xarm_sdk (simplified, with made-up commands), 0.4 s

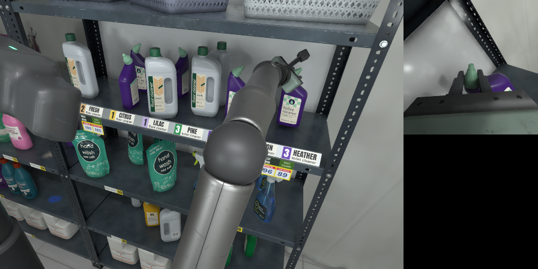R 736 -129 966, 91 -35 -22, -41 -73 -55, 29. Base. Camera -143 -95 1240, 80 26 -54, 33 -94 3
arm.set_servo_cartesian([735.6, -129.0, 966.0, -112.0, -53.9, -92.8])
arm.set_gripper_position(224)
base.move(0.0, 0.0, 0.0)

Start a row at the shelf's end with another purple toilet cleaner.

arm.set_servo_cartesian([697.0, -111.0, 963.8, -103.9, -55.2, -90.5])
arm.set_gripper_position(0)
